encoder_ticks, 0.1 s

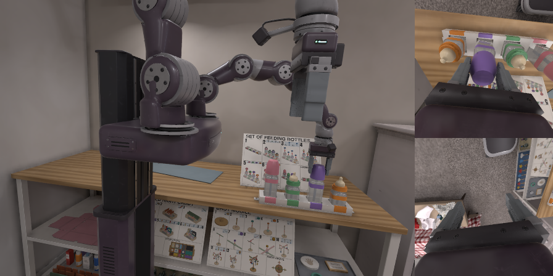R joints 12 -10 22 114 0 54 -12, 329 -249 440, 0 0 -100, 0 100 0, 94. L joints 14 57 23 56 -6 42 73, 554 329 170, 1 7 -100, -99 12 -1, 56. Torso joints 865. Base. Camera 229 -676 455, -16 97 -17, 98 18 5
2188,1930,2295,3350,2048,2665,1908,94,2209,2699,2315,2685,1981,2522,2883,56,865,0,0,2048

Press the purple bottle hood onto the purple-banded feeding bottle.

2189,1929,2294,3350,2048,2668,1908,94,2210,2689,2316,2692,1987,2527,2876,41,865,0,0,2048
